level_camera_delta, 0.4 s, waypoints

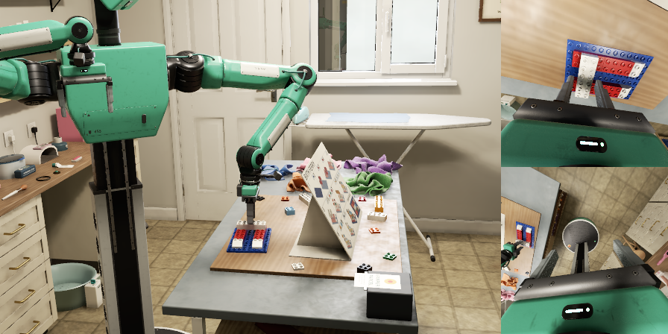R -444 257 1522, 0 100 0, -92 0 -39, 110. L -21 688 1820, -2 100 0, -11 -1 -99, 42. Base. Camera 1604, -1 27 96, 100 3 0

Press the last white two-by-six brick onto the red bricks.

R500500500500500500500 L546463626500511499500 B500500500
